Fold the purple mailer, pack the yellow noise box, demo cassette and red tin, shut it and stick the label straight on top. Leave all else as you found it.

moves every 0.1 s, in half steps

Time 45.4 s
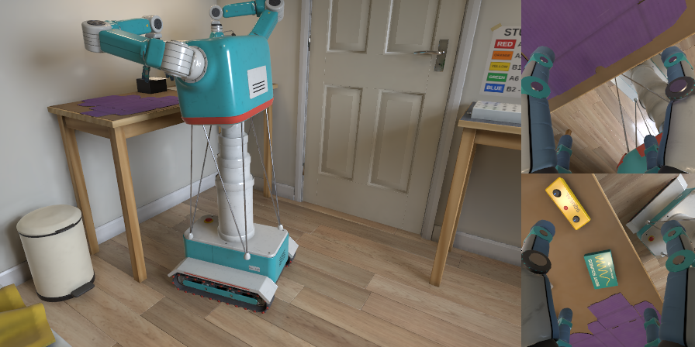C523 R446539726500600499464499407126t500427623i572500623m500572623r428500623e519481729 L390552642501600500537500593126t500573623i573500623m500427623r427500623e360508577

R502498499 L502498499
R502492499e500492497 L502492499
R502482499e502474489 L502482499e502486499
R502468499e502456486 L502466499e504472499
R502454499501500502500e502448486 L502454499e506460498
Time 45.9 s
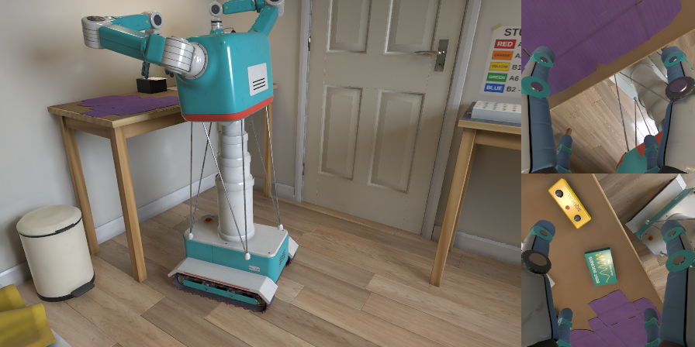C523 R447534726500600499464499407126t500427623i572500623m500572623r428500623e519476727 L390547642501600500537500593126t500573623i573500623m500427623r427500623e361505577

R503444500e502444486 L502444499501500502500e508452497
R503446500e500446490 L502446499e506452498
R502454499e499450496 L500454500e506456498
R500456500e498452497 L501458502e504458499
R500456500e498452497 L501456502e504458499
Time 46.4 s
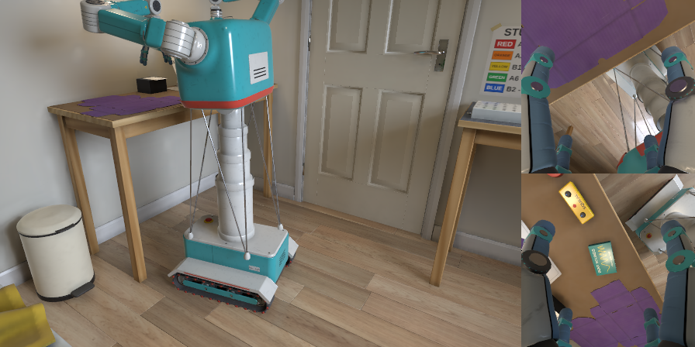C523 R446521727500600500464499407126t500427623i572500623m500572623r428500623e519461725 L390534642500600500537500593126t500573623i573500623m500427623r427500623e363492576

R502456499e498450497 L502456499e504458499
R502456499e496450495 L502456499e503458498
R500456500e498450494 L502456499e503458498
R500456500e497450492 L500458500e504458499
R502462499e495450494 L500462500499500498500e502462499
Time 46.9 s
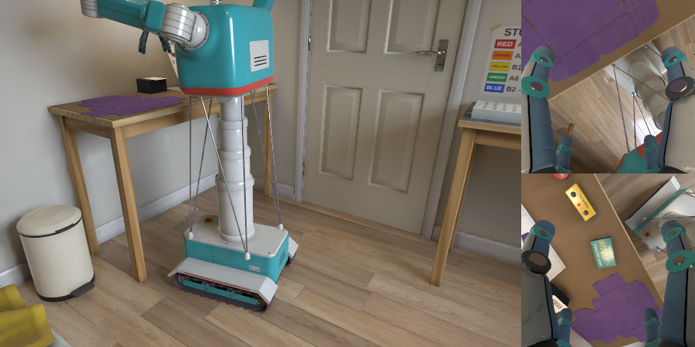C523 R446509727500600500464500407126t500427623i572500623m500572623r428500623e519448724 L390523642500600500537500593126t500573623i573500623m500427623r427500623e364481575

R502472499e495454496 L500472500e502470499
R500488500499500498500e495472496
L502498499
R500498500500500500500
hold
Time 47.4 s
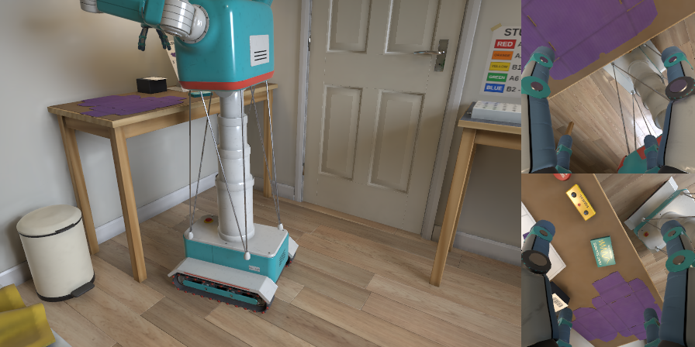C523 R446508727501600499464499407126t500427623i572500623m500572623r428500623e518442723 L390521642501600499537500593126t500573623i573500623m500427623r427500623e364477575

hold
B499500499
B491500493
B477500480
R512494496 B463501467
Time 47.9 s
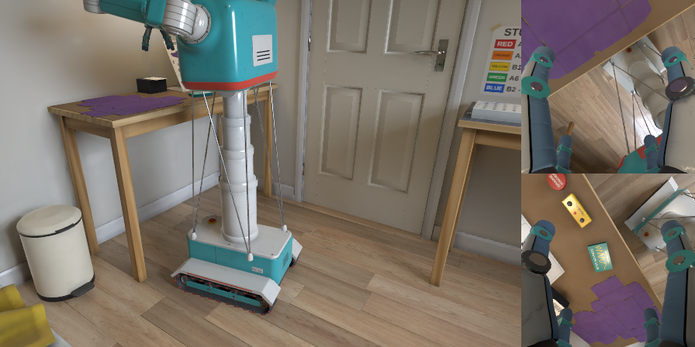C523 R455508725501600499461499408126t500427623i572500623m500572623r428500623e525442719 L396521642501600499540500592126t500573623i573500623m500427623r427500623e367477576

B452501457
L506496498 B447500452
B448499449
B456499450
L498498501 B469498457
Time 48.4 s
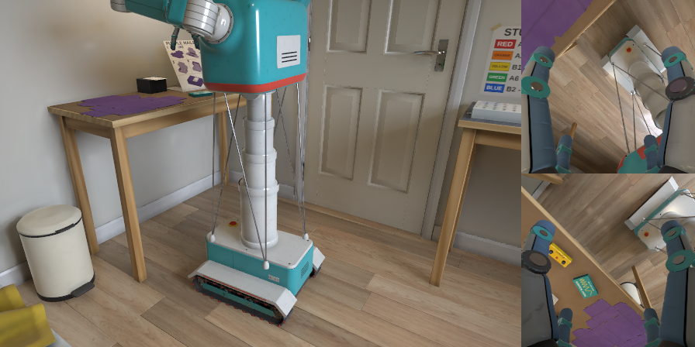C523 R494507714500600499450499414126t500427623i572500623m500572623r428500623e561442700 L425521639500600500551500586126t500573623i573500623m500427623r427500623e387477577

B483498469
hold
hold
R497498500
L504496495
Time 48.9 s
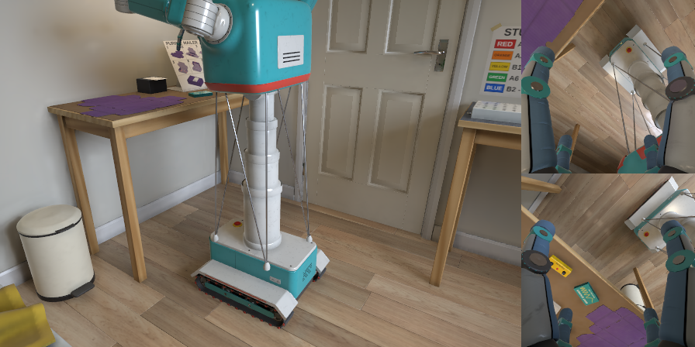C523 R501508713500600499446499416126t500427623i572500623m500572623r428500623e570442695 L429521642501600499555500584126t500573623i573500623m500427623r427500623e390477582

hold
hold
hold
hold
hold
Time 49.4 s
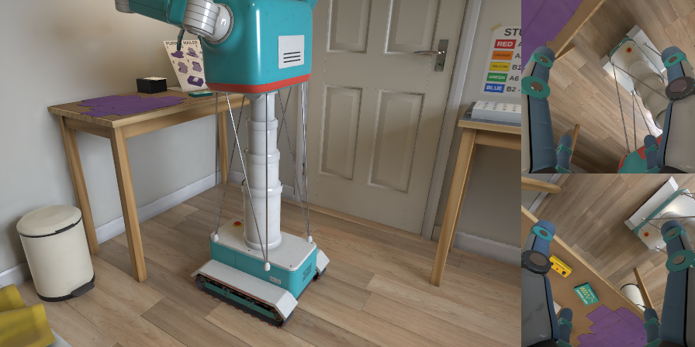C523 R501508713500600499446499416126t500427623i572500623m500572623r428500623e570442695 L429521641501600499555500584126t500573623i573500623m500427623r427500623e390477581

Re503508508 B500500500
Re510526527
Re514542542
Re513550548
Re509552546
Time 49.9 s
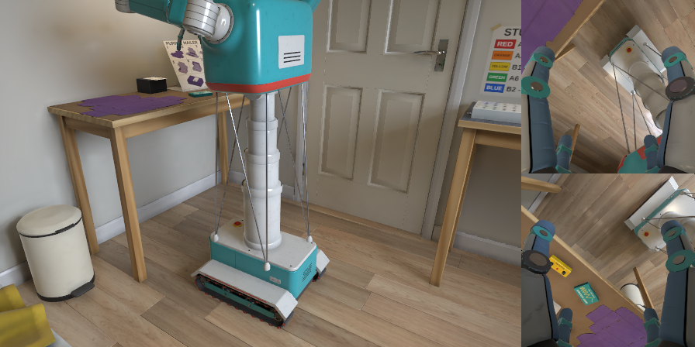C523 R501507713500600499446499416126t500427623i572500623m500572623r428500623e573449702 L429521641501600499555500584126t500573623i573500623m500427623r427500623e390477581

Re506548541
Re502546539
R502500499e500540533
Re498532527
Re498526521
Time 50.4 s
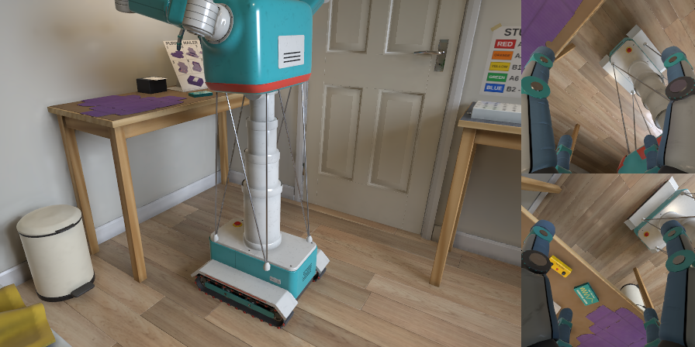C523 R501508713500600499446499416126t500427623i572500623m500572623r428500623e573461712 L429521641501600499555500584126t500573623i573500623m500427623r427500623e390477581

Re498522517
hold
R499500498e496514511 L500498500500498500500
R488518501500498500500e489518518 L490504500500490500500
R474542505501492502500 L478512501500478500500
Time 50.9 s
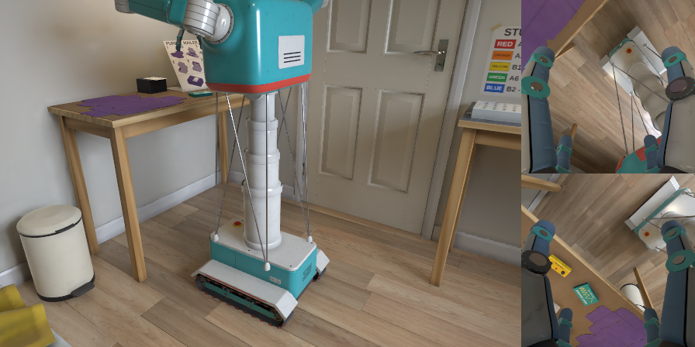C523 R499511713500600499447499415126t500427623i572500623m500572623r428500623e572465716 L427522642501600499550500587126t500573623i573500623m500427623r427500623e390477581

R459570508501488502500 L465522504500464500500
R446590511502486503500 L455526506500454500500
R440600510502484503500 L448530507500450500500
R438598504504484502500 L448532507501448502500
R437586480505484504500e431564545 L449532506501448502500
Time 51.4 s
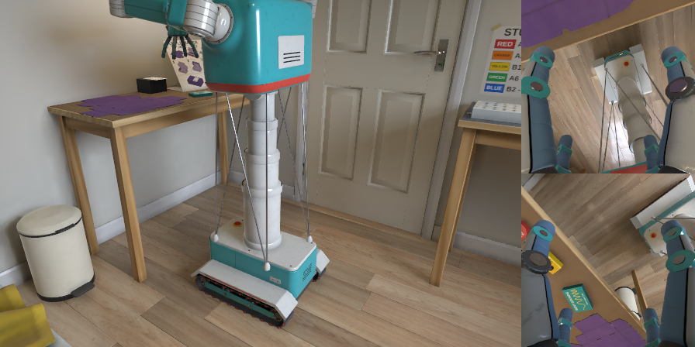C523 R484536715498600501459500409126t500427623i572500623m500572623r428500623e558479728 L414530643501600500509500600126t500573623i573500623m500427623r427500623e386481577

R435572454505484504500 L449530506500448500500
R434560432504482505500 L449530506500448500500
R433554421504482505500 L449532506500448500500
R432552416504484502500 L449532506500448500500
R432552413504484502500 L449530506501450502500
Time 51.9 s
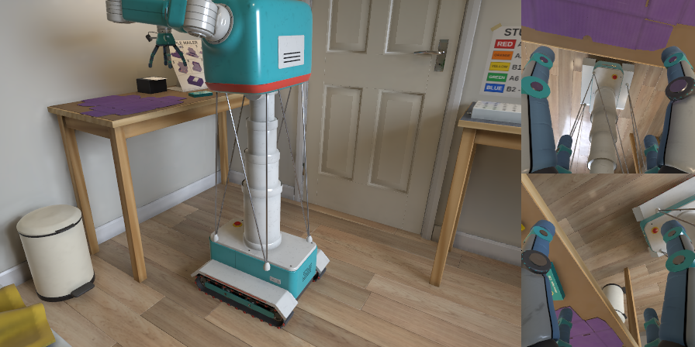C523 R466552695495600504474502403126t500427623i572500623m500572623r428500623e531498735 L400539645501600500461501592126t500573623i573500623m500427623r427500623e384486575

R434550412504484505500e383556488 L449530506501450502500
R439546408504484505500e385544477 L451530504498448501500
R448538401504484502500 L451530504500448500500
R459532393504482502500 L449530506501450502500
R465526386505482504500 L449530506501450502500
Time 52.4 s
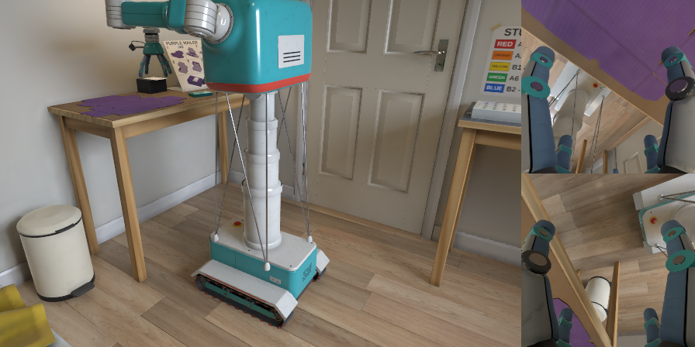C523 R452563668491599506490505401126t500427623i572500623m500572623r428500623e500512727 L386548646500600500423501563126t500573623i573500623m500427623r427500623e384490574

R469524386505484504500 L452530506500448500500
R468522384504484502500 L452532506500448500500
R468522384504484502500e406524415 L449530506501448502500
R469524386504484502500e413518408 L449530506501448502500
R468524384502482503500 L449530506500448500500
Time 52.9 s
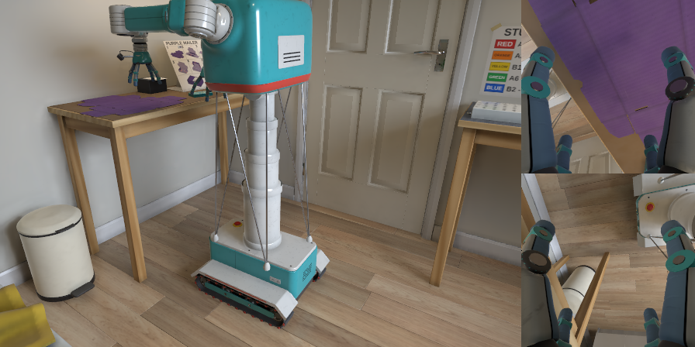C523 R444570638489599509504509401126t500427623i572500623m500572623r428500623e473520705 L372558648501600500402501519126t500573623i573500623m500427623r427500623e385496577

R468524384502482503500 L449530506500450500500
R470522390504484502500 L452528506501452502500
R477516410504488502500 L464522505501460502500
R485510436502492503500 L474516502501472502500
R493504468501496502500 L488506501500486500500
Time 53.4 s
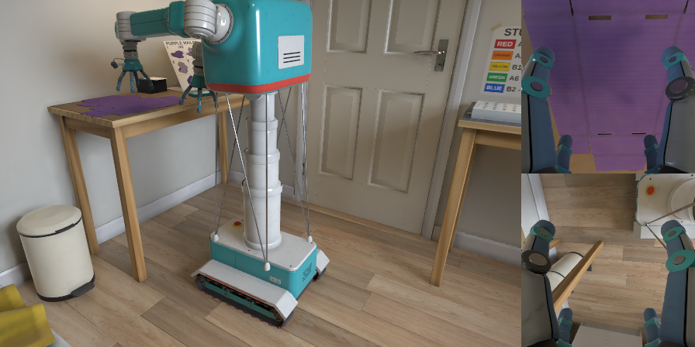C523 R438575614486598510516512402126t500427623i572500623m500572623r428500623e461523680 L362565649500600500401500483126t500573623i573500623m500427623r427500623e389501583

R497500490500498500500 L497500500
hold
hold
hold
hold
R503496500 L502494499
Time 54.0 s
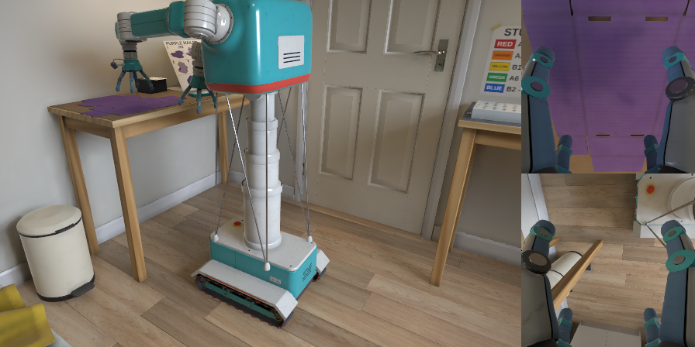C523 R437575614486598510516512402126t500427623i572500623m500572623r428500623e460523679 L362565649501600500401501483126t500573623i573500623m500427623r427500623e389501583

hold
L503494498
R502496499
L502496499
hold
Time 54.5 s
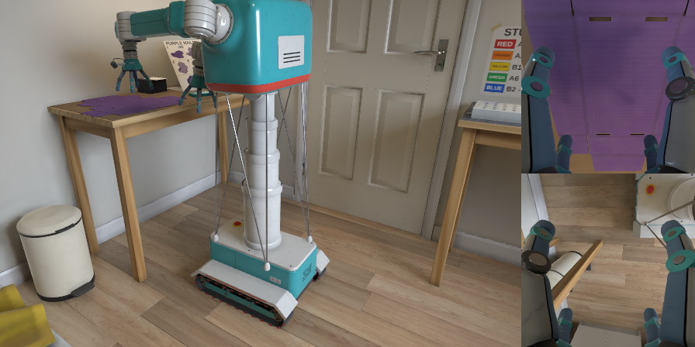C523 R437575614486599510516512402126t500427623i572500623m500572623r428500623e460523679 L362564649501600500401501483126t500573623i573500623m500427623r427500623e389501583

L503508500
L501526502
L501548502
R502498499 L501566502
L501568502
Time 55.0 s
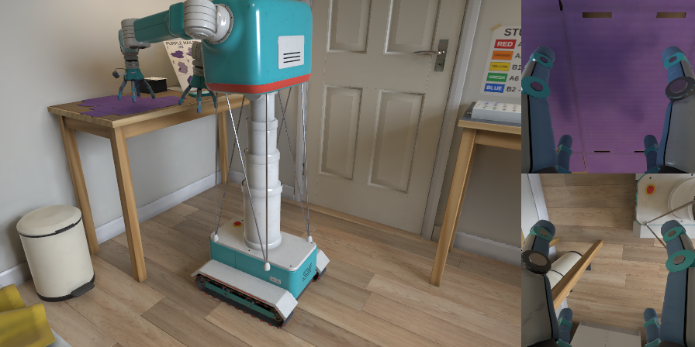C523 R437575614486599510516512402126t500427623i572500623m500572623r428500623e460523679 L362576650501600500401501483126t500573623i573500623m500427623r427500623e391506585

L500550500
L500532500
L502520499
L508510494
L520508487
